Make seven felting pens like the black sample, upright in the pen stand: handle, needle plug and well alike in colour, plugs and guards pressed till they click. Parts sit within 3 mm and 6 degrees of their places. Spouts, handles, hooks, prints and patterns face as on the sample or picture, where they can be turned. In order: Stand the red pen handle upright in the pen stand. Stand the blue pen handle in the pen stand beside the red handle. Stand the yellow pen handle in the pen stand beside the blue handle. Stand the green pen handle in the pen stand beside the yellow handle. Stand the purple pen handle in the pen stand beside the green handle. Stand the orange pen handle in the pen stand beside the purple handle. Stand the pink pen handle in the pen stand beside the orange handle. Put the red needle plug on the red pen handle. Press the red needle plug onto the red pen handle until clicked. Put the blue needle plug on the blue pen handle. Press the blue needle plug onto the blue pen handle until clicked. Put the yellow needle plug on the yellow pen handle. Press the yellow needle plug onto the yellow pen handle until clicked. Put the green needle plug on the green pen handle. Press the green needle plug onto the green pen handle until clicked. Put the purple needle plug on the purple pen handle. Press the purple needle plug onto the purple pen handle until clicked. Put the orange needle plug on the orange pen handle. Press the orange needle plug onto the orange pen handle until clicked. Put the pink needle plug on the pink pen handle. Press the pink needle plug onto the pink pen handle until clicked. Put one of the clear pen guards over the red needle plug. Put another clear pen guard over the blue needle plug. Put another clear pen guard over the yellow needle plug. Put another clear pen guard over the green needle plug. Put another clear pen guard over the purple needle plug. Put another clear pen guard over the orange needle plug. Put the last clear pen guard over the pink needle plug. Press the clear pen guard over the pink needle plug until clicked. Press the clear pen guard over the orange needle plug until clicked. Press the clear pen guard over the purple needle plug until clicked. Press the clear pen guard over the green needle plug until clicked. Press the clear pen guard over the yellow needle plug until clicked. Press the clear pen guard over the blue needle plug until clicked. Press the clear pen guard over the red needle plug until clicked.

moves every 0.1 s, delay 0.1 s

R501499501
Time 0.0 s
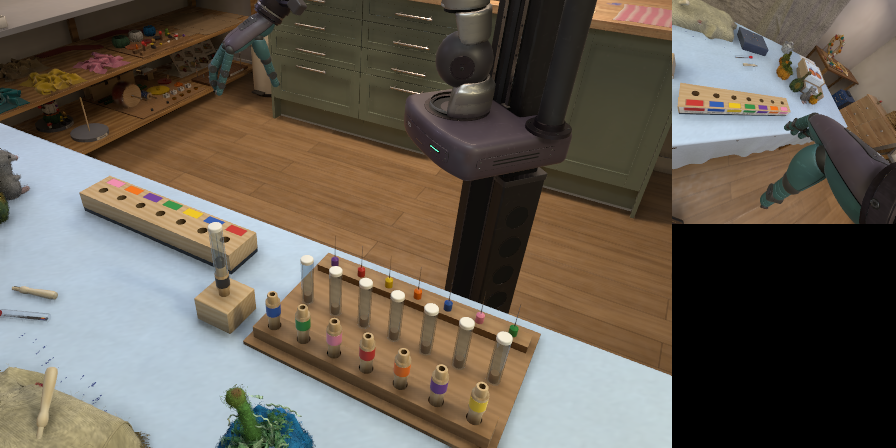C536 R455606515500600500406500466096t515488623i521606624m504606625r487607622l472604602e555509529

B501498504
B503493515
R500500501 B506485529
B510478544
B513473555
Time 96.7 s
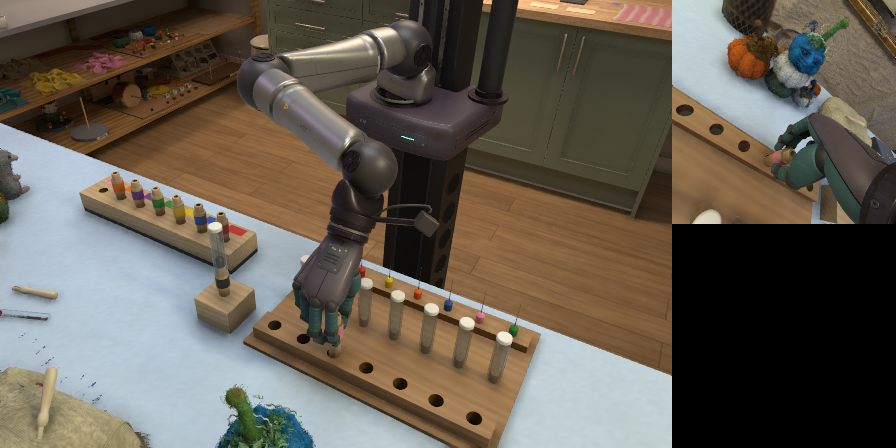C536 R500644385500600500449500414015t515529624i524559625m506559625r490540565l479539558e468592488

R495457505t501517495i498491497m500491496r500500497l501501497e498480505
R488448512r500500497l501500498e495477510
R479444520r500500497l500500498e489477520
R468447530r500500497l500500498e483477531
R460455538e478481542
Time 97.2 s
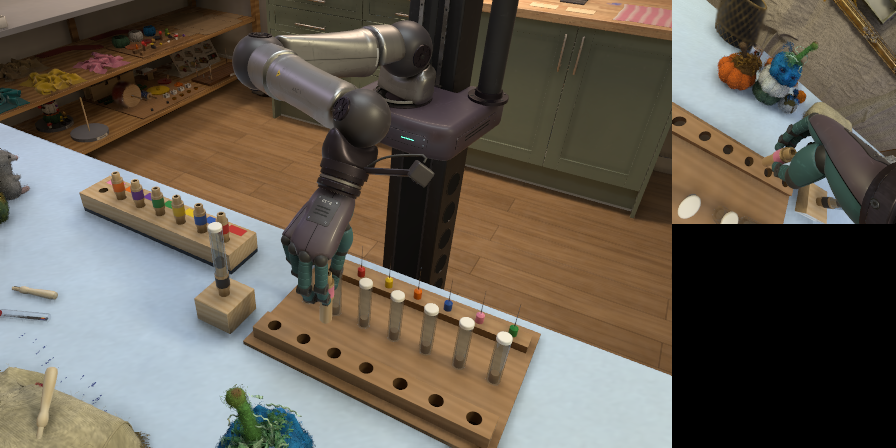C536 R494624390499600500449500414015t515530624i524559625m507560625r490540560l479539554e465583494

R453466543r500501497l500501498e476488548
R449476547e476494553
R446485549e477501556
R445491550r499501498l500501499e480505556
R445495550e483507557
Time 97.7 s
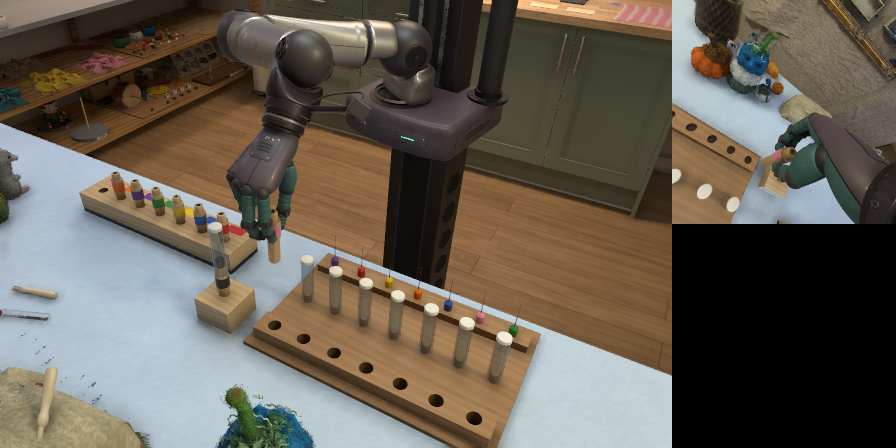C536 R473614408500600500449499414015t515530624i524559625m507560625r490541557l479541552e455581516

R446497550e486509558
R446498550i499491497r500502499l500501499e489512557
R445499550e493511554
R445499550e496511552
R446499550e499511551
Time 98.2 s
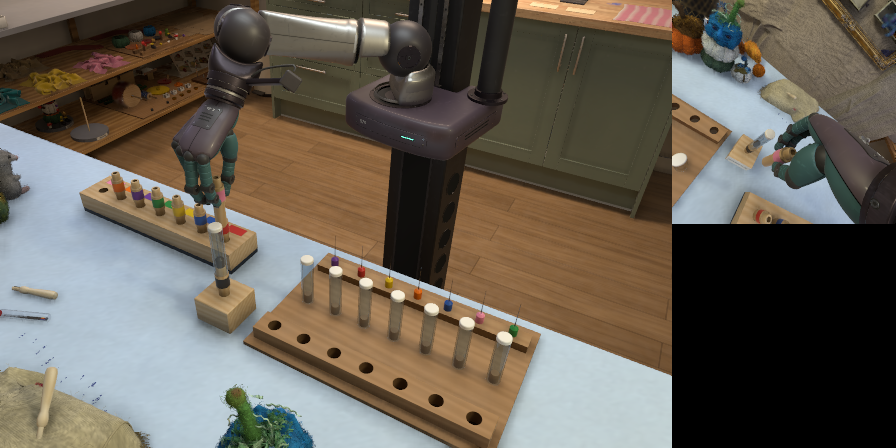C536 R450614429500600500449500414015t515530624i524559625m507560625r490543556l478542551e450585539

R446499550e501511547
R446499550e503512545
R446499550e504514540
R445499550e505513536
R446499549e506511532
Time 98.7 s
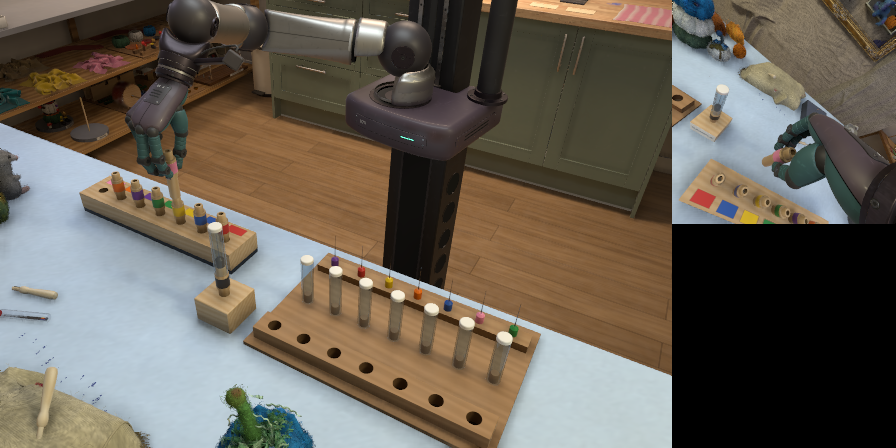C536 R427613449500600500449500414015t515530624i524559625m507559625r490543556l478542551e451590557

R445499549500500501500e506510528
R446499549
R446499550e505508523
R447501550
R447505550e504509514
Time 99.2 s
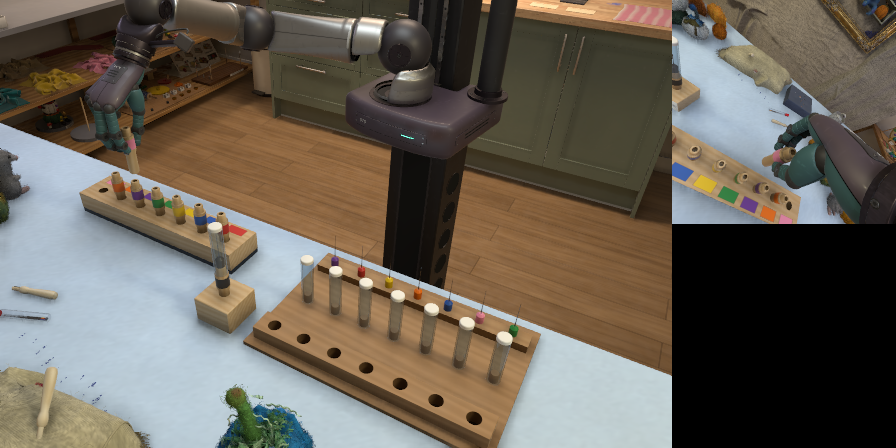C536 R404613469499600500449499414015t515530624i524559625m507559625r490543556l478542551e454593568

R448511548e503512509
R449518546e503514507
R455529541500500501500e502517505
R463539535e503522505
R476543524
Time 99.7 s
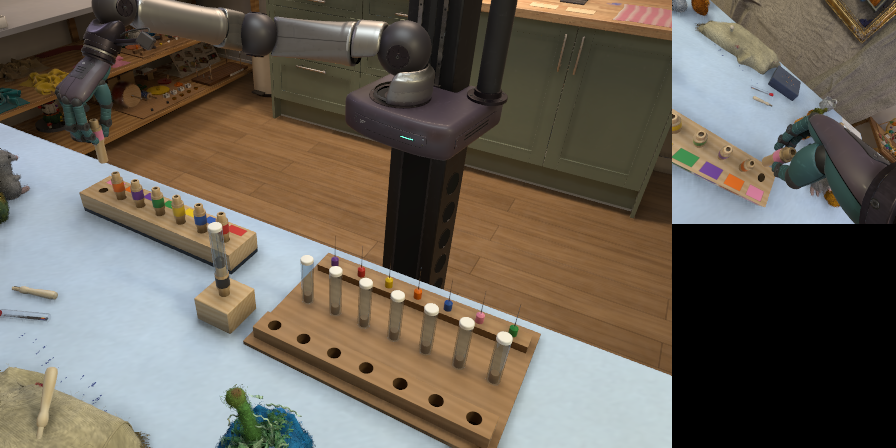C536 R385620486499600499449499414015t515530624i524559625m507559625r490543556l478542551e455598571

R487540514
R495530506
R499522502
R501513500
R501508500
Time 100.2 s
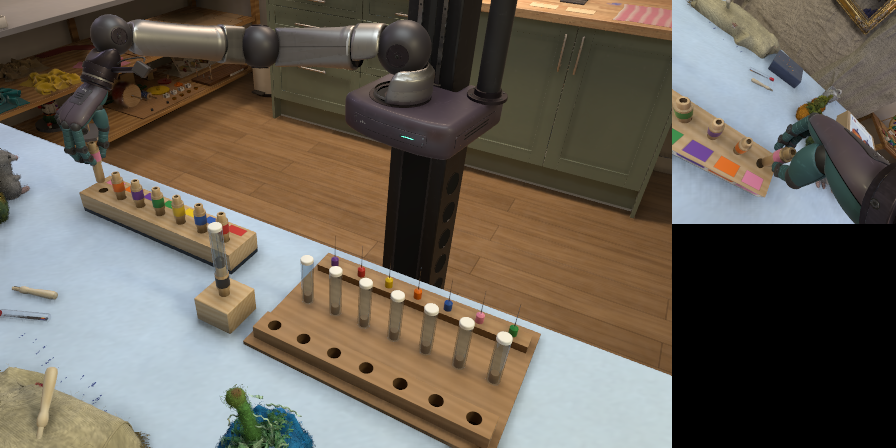C536 R380635491499600500449499414015t515530624i524559625m507559625r490543556l478542551e456606572

R501504500
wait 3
R502499500
hold
R503499499
R504499499
